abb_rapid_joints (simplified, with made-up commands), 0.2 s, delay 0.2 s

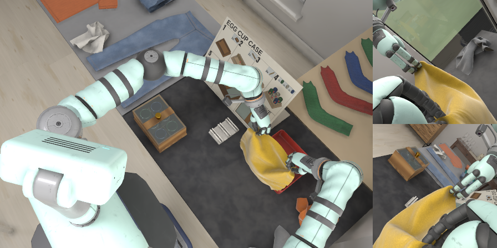R joints 62 35 -30 60 124 -107 -32, 569 -165 263, 1 3 -100, -3 100 3, 0, tips 13 36 102, 18 46 104, 3 45 104. L joints 87 32 -80 60 141 -64 -36, 563 1 264, 0 -3 -100, -6 100 -3, 0, tips 12 -37 102, 16 -48 105, 3 -46 104. Torso joints 320. Base. Camera 122 -228 1228, 24 36 -90, 82 -57 0
T_ROB_R: MoveAbsJ [62.1,35.4,-30.0,59.9,124.1,-107.1,-32.5], v10, fine, tool0;
T_ROB_R: g_MoveTo 0.0;
T_ROB_R: Set_thumb [13.5,36.3,102.4];
T_ROB_R: Set_index [18.0,46.3,104.3];
T_ROB_R: Set_middle [3.1,44.7,103.6];
T_ROB_L: MoveAbsJ [86.5,31.5,-80.3,59.6,140.9,-64.2,-36.2], v10, fine, tool0;
T_ROB_L: g_MoveTo 0.0;
T_ROB_L: Set_thumb [12.3,-36.7,102.4];
T_ROB_L: Set_index [16.5,-48.0,105.1];
T_ROB_L: Set_middle [3.2,-45.9,103.7];
Set_torso [319.6];
Set_base [0.0,0.0,0.0];

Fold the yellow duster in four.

T_ROB_R: MoveAbsJ [60.0,36.6,-29.9,63.9,124.0,-106.3,-31.1], v80, fine, tool0;
T_ROB_R: Set_thumb [14.9,47.0,97.8];
T_ROB_R: Set_index [17.0,37.9,100.8];
T_ROB_R: Set_middle [3.4,43.4,103.3];
T_ROB_L: MoveAbsJ [86.0,33.0,-80.9,63.5,139.1,-61.9,-34.9], v80, fine, tool0;
T_ROB_L: Set_thumb [14.8,-47.6,97.9];
T_ROB_L: Set_index [16.6,-36.4,100.4];
T_ROB_L: Set_middle [3.5,-43.2,102.5];
